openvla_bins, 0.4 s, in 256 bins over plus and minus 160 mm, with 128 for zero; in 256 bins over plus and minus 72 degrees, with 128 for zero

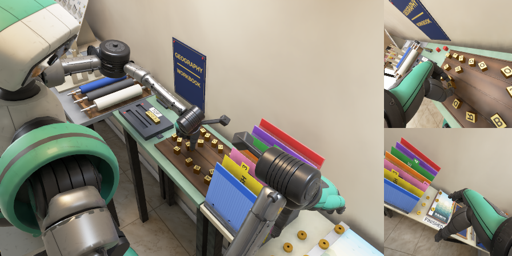R 198 162 574, 0 77 64, 82 -37 44, 96, tips 15 -12 123, 21 106 124, 4 106 125, -13 107 122, -28 104 102. L 0 57 1059, -1 77 64, 9 64 -76, 5, tips 15 -33 124, 16 -63 125, 6 -43 68, -10 -40 60, -21 -40 54. Base. Camera 1585, 0 -77 -64

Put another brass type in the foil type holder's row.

128 128 128 128 128 128 255 128 128 128 128 128 128 128 128 128 128 128 128 128 128 128 87 85 161 128 150 147 0 128 128 128 128 128 128 128 128 125 128 127 126 128 127 126 128 128 128
